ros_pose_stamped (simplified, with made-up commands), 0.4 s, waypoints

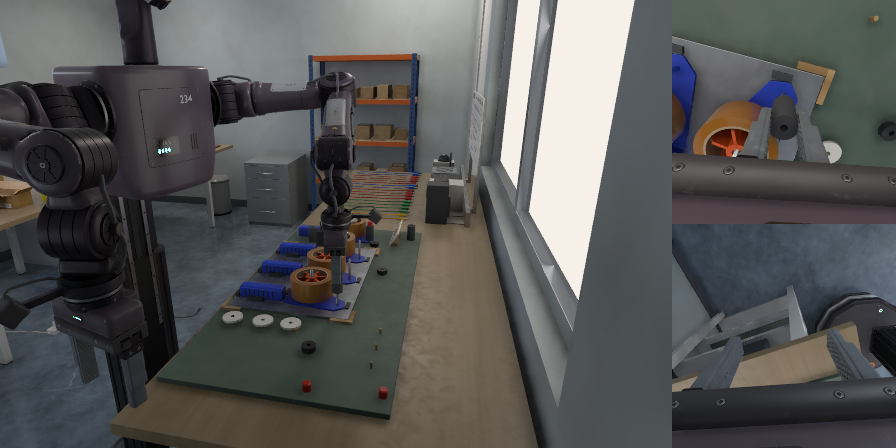R 441 -424 179, 0 0 -100, -100 0 0, 84. L 465 123 103, 0 0 -100, 42 -91 0, 24. Base. Camera 920 -697 551, -46 83 -32, 88 48 -1
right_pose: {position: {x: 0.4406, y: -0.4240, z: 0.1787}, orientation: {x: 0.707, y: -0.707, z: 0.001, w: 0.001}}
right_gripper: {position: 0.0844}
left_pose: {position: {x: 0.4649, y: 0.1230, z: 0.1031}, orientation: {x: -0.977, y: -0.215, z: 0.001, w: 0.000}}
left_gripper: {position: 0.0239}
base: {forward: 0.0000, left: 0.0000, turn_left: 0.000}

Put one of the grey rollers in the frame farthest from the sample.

right_pose: {position: {x: 0.4408, y: -0.4240, z: 0.1785}, orientation: {x: 0.707, y: -0.707, z: 0.002, w: 0.002}}
left_pose: {position: {x: 0.4647, y: 0.1234, z: 0.0696}, orientation: {x: -0.976, y: -0.216, z: 0.001, w: 0.000}}
left_gripper: {position: 0.0001}
base: {forward: 0.0001, left: 0.0000, turn_left: 0.000}
